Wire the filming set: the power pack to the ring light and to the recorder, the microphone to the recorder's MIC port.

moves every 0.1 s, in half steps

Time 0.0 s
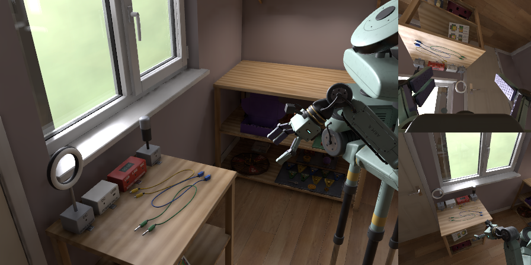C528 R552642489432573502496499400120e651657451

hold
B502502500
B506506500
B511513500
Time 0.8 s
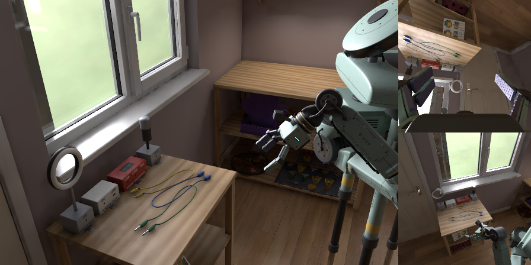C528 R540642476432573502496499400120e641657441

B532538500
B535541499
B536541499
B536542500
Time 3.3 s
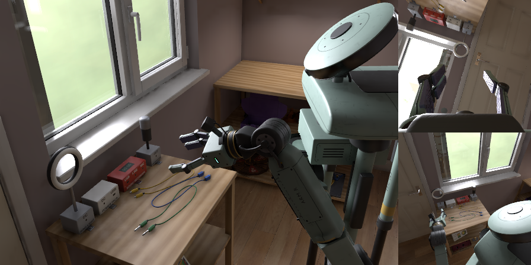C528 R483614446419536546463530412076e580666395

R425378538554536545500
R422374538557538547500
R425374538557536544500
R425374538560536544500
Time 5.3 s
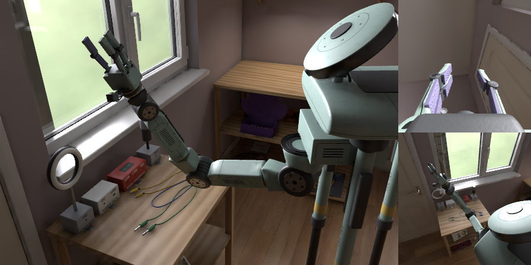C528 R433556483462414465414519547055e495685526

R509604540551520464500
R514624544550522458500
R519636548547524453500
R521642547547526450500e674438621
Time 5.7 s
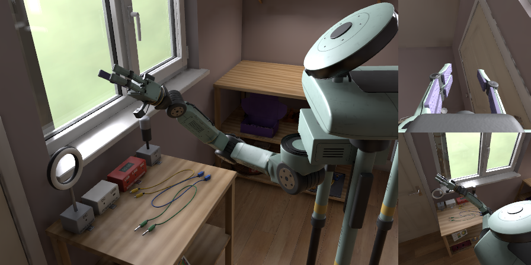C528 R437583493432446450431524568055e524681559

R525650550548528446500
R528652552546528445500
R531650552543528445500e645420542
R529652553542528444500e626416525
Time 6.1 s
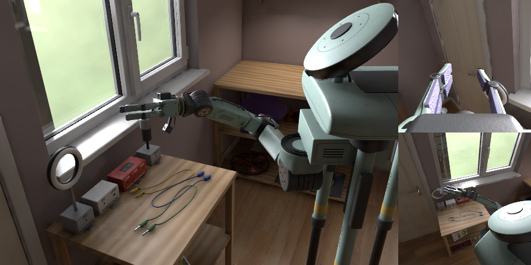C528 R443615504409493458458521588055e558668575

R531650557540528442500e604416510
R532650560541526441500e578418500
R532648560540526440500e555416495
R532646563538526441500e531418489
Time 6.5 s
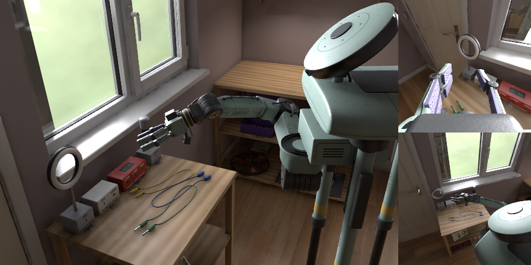C528 R450647517411541482483506598055e576651575

R532634560536522444500e508422486
R528626562533520447500e491428485
R522614560530520452500e471436485
R511600557528518458500e459448488
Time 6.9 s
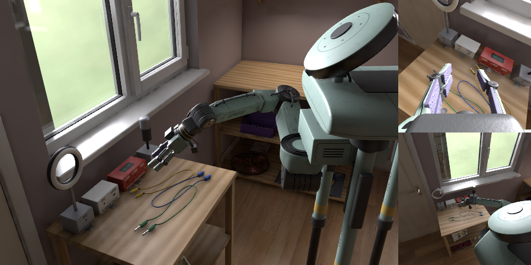C528 R455674530431572507496486599055e576637573

R500586556523514464500e453458489
R489570553519512472500
R485554545516510480500
R487534530513508487500e462508500
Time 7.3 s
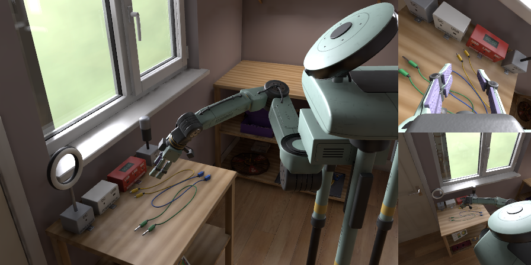C528 R453688541447582523501474596055e566631571

R495516513e478516503
R498504503e493508502
hold
hold
hold
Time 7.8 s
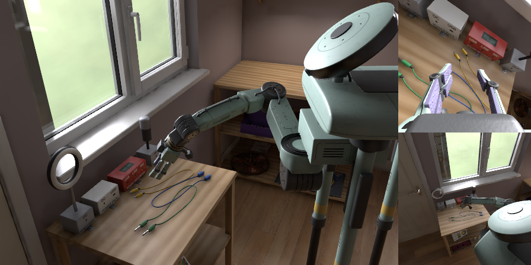C528 R453689542448582525501472596055e563633571

R486506505502492494469
R473514512503482487500
R457522520503472477500
R445526525502464471500
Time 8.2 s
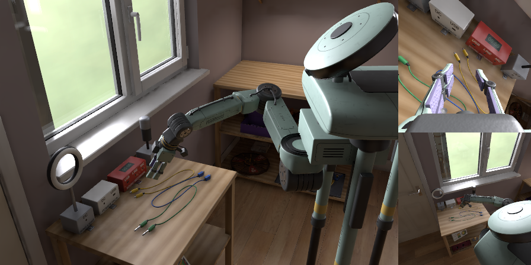C528 R447692545454586520487471595045e557635571

R438526530499460469500
R437528532493458464500
R443532527484462462500
R454540520478470463500
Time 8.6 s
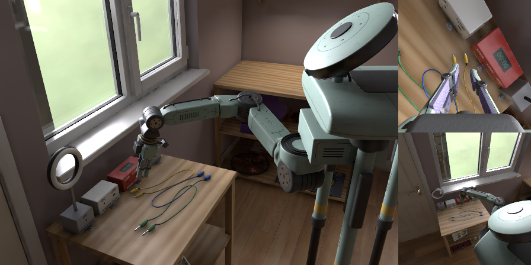C528 R435698551474597504454484587024e539641567

R469546514483480474500e425536472
R483548509490488484500e456526481
R495536506
R499522502
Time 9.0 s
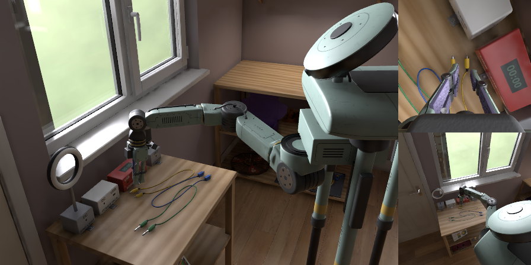C528 R430707553489599492443500582024e527648563

hold
R499502502500500500500
hold
hold
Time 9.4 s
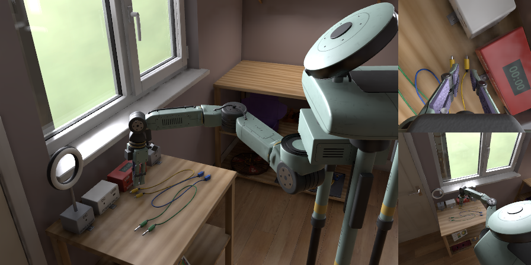C528 R430709553489599492443500582024e527649563

R500500500
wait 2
R499512502500498500500
R496524502500496500500
R496530502500494500500
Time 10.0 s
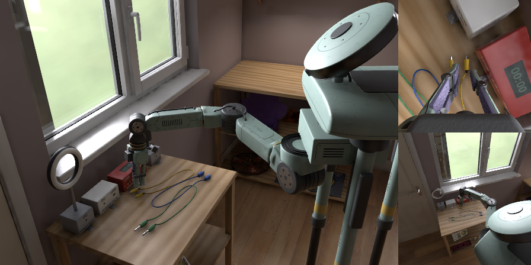C528 R430711553489599492442500582024e527650563

R496532502
R499528502
R500522500
R500514500
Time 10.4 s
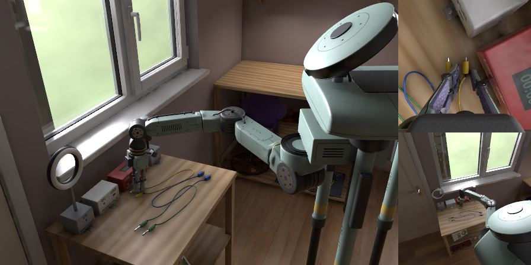C528 R429717553489599492441500581024e526654563

R500508500
R500504500
hold
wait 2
R500500500500500500476
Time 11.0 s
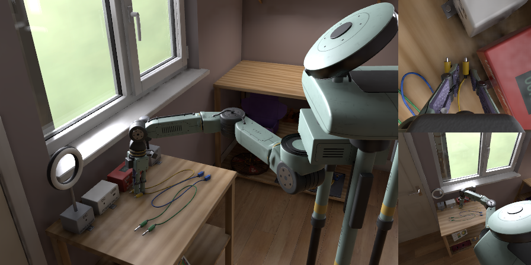C528 R429718554489599492441500581024e526655563

hold
hold
hold
hold
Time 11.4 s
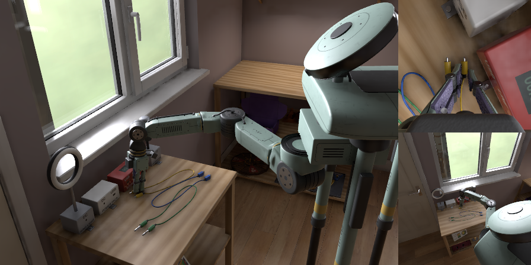C528 R429718554489599492441500581012e526654563

hold
hold
hold
R500494500
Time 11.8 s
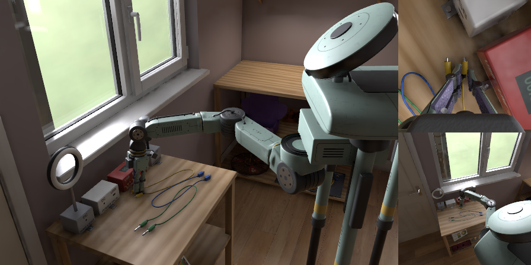C528 R429718553489599492441500581011e526655563

R500480500e501482498
R502460494500500503500
R505444487503504505500
R513438470508512516500
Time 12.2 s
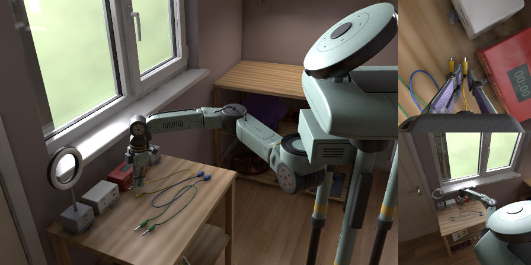C528 R430711552487599493442498581011e528650564

R522448449512520527500
R530458429513524535500e571450523
R532464421512526537500
R526470409505532539500
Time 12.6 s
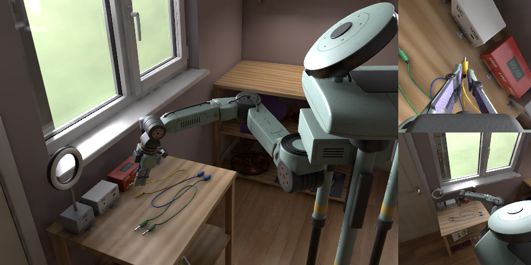C528 R435701538463593507460477589011e542639568

R514474397494540541500
R493482385481546534500e471494488
R466490382466552521500e431508474
R443502392459554504500e398522458
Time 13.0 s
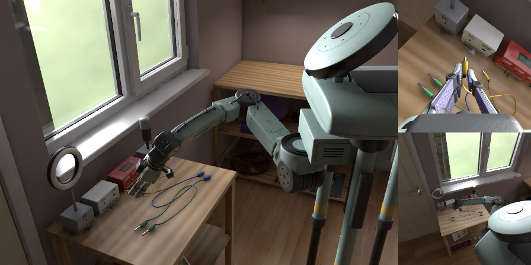C528 R434696515446583512497484599011e536638565

R428512411461552485500e382524440
R423520427469546471500e378520422
R425524446478538463500e387520411
R430528460486530463500e397524407
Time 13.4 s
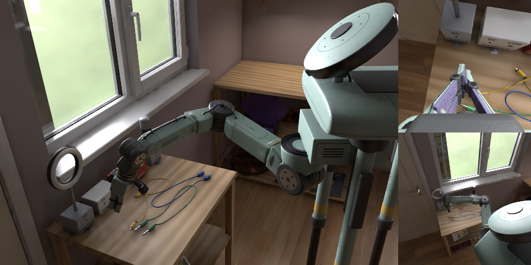C528 R418700499466594508530503595000e511642549

R459520481493516479500
hold
R500498503
hold
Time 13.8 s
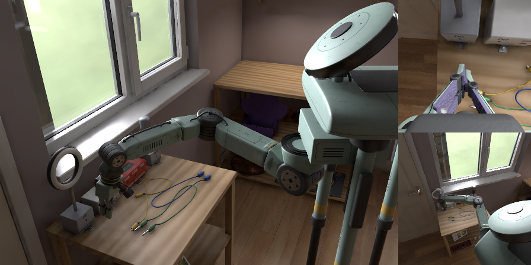C528 R413703496475597507537503593000e503644542

R500500500500500500500
hold
hold
R505496509502494507524
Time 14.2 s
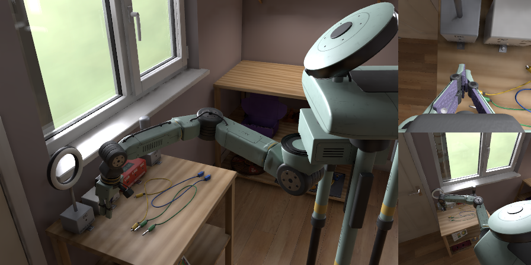C528 R413703496475597507537503593000e503644542

R513490523505488514500
R522484537509482525500
R529478551514476531500
R539478571521466532500e596484575
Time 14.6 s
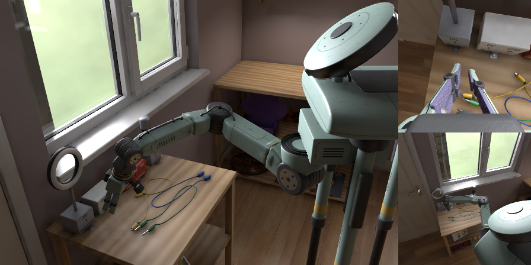C528 R417699503459591509525502597021e514643553

R547478590529456528500e610480573
R549486599534452511500e601480556
R550494605535452491500e583478537
R542498602522456472500e555482520
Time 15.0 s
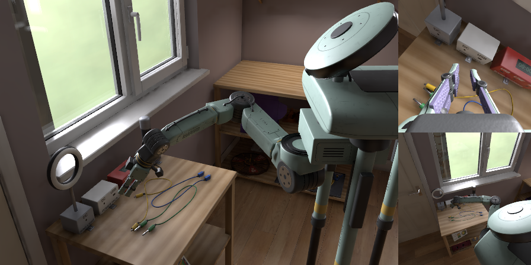C528 R427696524447584513492480598024e536638565

R536498597509458456500e524494508
R528502581493462447500e490506497
R522508563485468448500
R514520541484476462500
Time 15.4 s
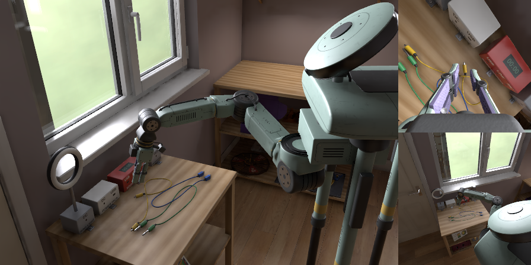C528 R434697542476597500459490591024e536639566

R507530526487484475500
R504530511495494486500
R502522504
hold
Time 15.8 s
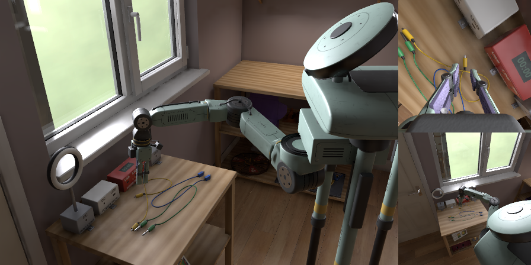C528 R435702545488599493452500588024e532644565

hold
R498500499
hold
hold
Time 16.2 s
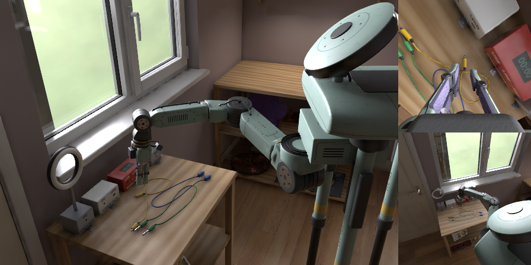C528 R435703545488599494452500588024e532644565

hold
R494514495
R486528492500498500500e487510495
R479540488e479514491
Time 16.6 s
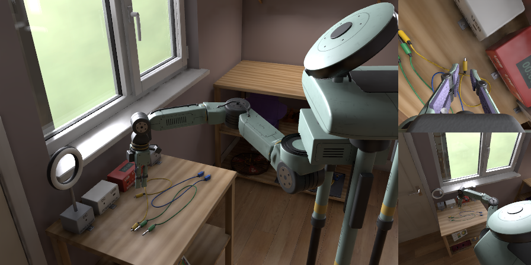C528 R433707544488599493452500588024e530645564

R479544488
R485542490
R492534497
R498530499
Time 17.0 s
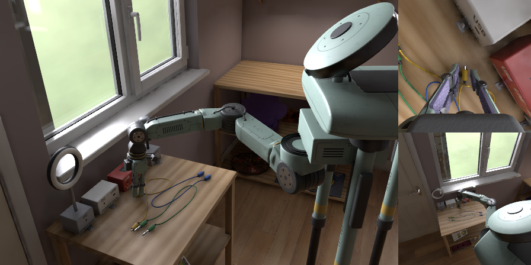C528 R430715543488599493452500588024e527650563

R502526501
R508516503
R512506507
R514502508
